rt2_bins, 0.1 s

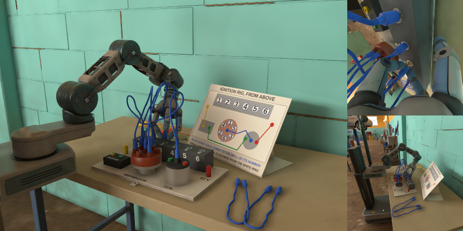R 491 -198 95, -57 -31 -76, 63 -76 -16, 9, tips 0 -13 156, 98 0 155, 0 15 156, -98 0 156. Base. Camera -415 -1076 529, 71 65 -27, 67 -74 -2

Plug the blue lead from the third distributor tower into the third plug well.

0 127 128 127 128 128 128 255 128 128 128 128 128 128 128 128 128 128 128 128 128 128 128
